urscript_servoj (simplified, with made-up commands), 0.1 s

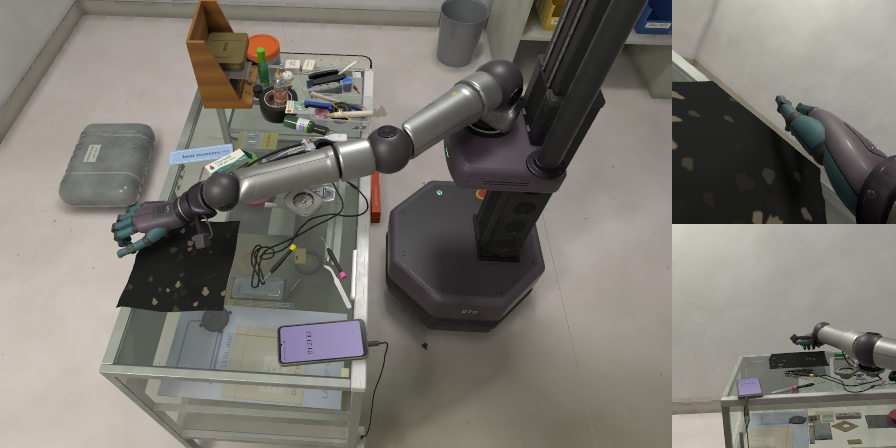R joints -42 89 -79 23 64 25 19, 834 410 735, 42 10 -90, 88 17 43, 0, tips 64 96 79, 23 80 105, 5 84 111, -13 78 106, -31 68 91. Torso joints 470. Camera 385 966 1631, 3 -58 -81, -100 -6 0
servoj([-0.7397, 1.5466, -1.3757, 0.4082, 1.1135, 0.4357, 0.3234])
rq_move(255)
set_thumb([0.064, 0.096, 0.079])
set_index([0.023, 0.080, 0.105])
set_middle([0.005, 0.084, 0.111])
set_ring([-0.013, 0.078, 0.106])
set_little([-0.031, 0.068, 0.091])
set_torso([0.470])

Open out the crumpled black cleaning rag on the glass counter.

servoj([-0.7708, 1.5249, -1.3547, 0.4600, 1.1220, 0.4438, 0.2775])
set_ring([-0.014, 0.078, 0.105])
set_little([-0.032, 0.069, 0.092])
